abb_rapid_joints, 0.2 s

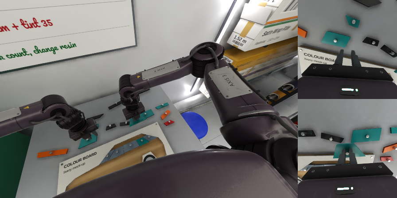R joints 94 15 -111 100 -70 1 -18, 421 -23 71, 0 -1 -100, 20 -98 1, 11. L joints 94 56 -114 117 -71 -7 -12, 391 232 62, -1 0 -100, 32 -95 0, 24. Torso joints 798. Base. Camera 128 -19 640, 58 -17 -79, -28 -96 0
T_ROB_R: MoveAbsJ [94.5,15.3,-110.5,99.7,-70.5,0.6,-18.0], vmax, fine, tool0;
T_ROB_R: g_MoveTo 10.6;
T_ROB_L: MoveAbsJ [94.2,56.3,-113.7,117.5,-70.8,-6.8,-11.9], vmax, fine, tool0;
T_ROB_L: g_MoveTo 23.5;
Set_torso [798.1];
Set_base [0.0,0.0,0.0];

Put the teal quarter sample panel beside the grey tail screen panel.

T_ROB_R: MoveAbsJ [93.5,18.1,-110.0,112.3,-71.4,-3.9,-7.6], vmax, fine, tool0;
T_ROB_R: g_MoveTo 0.5;
T_ROB_L: MoveAbsJ [95.3,53.8,-114.5,104.8,-69.7,-2.2,-16.3], vmax, fine, tool0;
Set_torso [799.6];
Set_base [-0.1,0.1,0.0];
